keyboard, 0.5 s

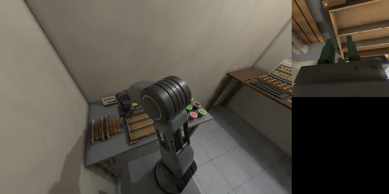R -125 564 385, 0 100 1, 94 -1 34, 30. Camera 662, 0 70 72, 100 0 0

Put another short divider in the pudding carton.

> a114 f4 s20
